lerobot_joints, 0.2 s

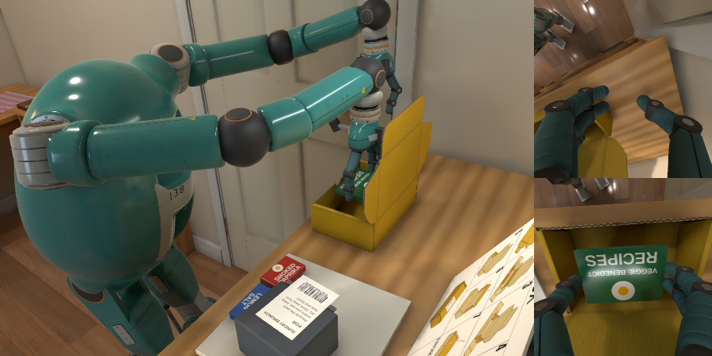R joints 104 13 -68 51 87 -95 -7, 538 73 974, 0 -1 -100, 41 91 -1, 105, tips 0 -62 146, 12 60 147, -12 60 147. L joints 78 63 -39 78 84 -104 -114, 562 320 1035, 9 -10 -99, 80 59 1, 36, tips 0 27 146, 12 -26 147, -12 -26 146. Torso joints 468. Base. Camera 589 -790 1503, -26 82 -51, 97 24 -9
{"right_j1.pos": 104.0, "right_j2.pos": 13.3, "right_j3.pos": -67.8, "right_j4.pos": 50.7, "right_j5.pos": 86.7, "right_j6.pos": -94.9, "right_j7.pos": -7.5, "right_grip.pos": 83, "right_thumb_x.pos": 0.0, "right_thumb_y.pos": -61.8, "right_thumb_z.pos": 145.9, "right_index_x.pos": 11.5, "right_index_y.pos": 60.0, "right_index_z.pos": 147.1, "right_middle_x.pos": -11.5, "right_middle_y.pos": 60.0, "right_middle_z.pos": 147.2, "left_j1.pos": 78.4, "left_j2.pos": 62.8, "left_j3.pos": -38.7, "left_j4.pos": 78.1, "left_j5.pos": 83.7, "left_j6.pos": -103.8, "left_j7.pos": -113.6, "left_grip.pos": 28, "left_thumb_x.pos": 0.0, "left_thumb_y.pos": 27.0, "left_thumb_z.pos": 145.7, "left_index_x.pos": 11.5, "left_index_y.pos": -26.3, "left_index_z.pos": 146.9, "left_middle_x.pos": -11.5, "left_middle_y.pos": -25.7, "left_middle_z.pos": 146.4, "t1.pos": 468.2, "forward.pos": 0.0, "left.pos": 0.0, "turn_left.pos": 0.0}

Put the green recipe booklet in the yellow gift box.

{"right_j1.pos": 100.8, "right_j2.pos": 11.6, "right_j3.pos": -68.9, "right_j4.pos": 49.0, "right_j5.pos": 83.9, "right_j6.pos": -90.9, "right_j7.pos": -9.1, "right_grip.pos": 71, "right_thumb_x.pos": 0.0, "right_thumb_y.pos": -46.5, "right_thumb_z.pos": 147.6, "right_index_x.pos": 11.5, "right_index_y.pos": 47.5, "right_index_z.pos": 148.5, "right_middle_x.pos": -11.5, "right_middle_y.pos": 47.5, "right_middle_z.pos": 148.5, "left_j1.pos": 78.4, "left_j2.pos": 62.8, "left_j3.pos": -38.7, "left_j4.pos": 78.1, "left_j5.pos": 83.7, "left_j6.pos": -103.8, "left_j7.pos": -113.6, "left_grip.pos": 29, "left_thumb_x.pos": 0.0, "left_thumb_y.pos": 27.1, "left_thumb_z.pos": 145.7, "left_index_x.pos": 11.5, "left_index_y.pos": -26.8, "left_index_z.pos": 147.1, "left_middle_x.pos": -11.5, "left_middle_y.pos": -26.0, "left_middle_z.pos": 146.5, "t1.pos": 468.2, "forward.pos": -0.1, "left.pos": 0.0, "turn_left.pos": 0.0}
